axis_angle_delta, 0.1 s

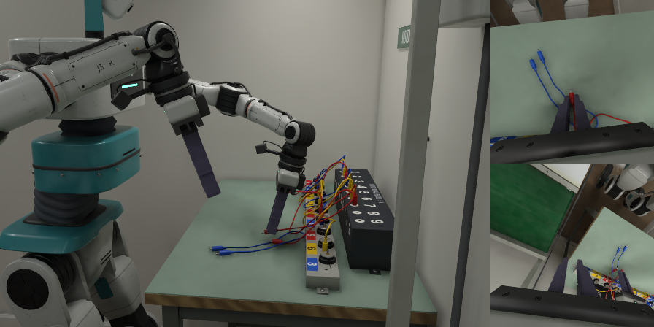R 397 -287 1029, 32 12 -94, -34 94 0, 22. L 486 81 817, -25 -2 -97, -6 100 0, 11. Base. Camera 551 -1053 1251, -12 97 -22, 99 12 1

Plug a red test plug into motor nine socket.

right position: 0.0 0.0 0.0
left position: 1.4 -0.6 1.6; rotation: -0.04 -1.00 -0.04 12.7; gripper: 0.0
base: 0.0 0.0 0.0
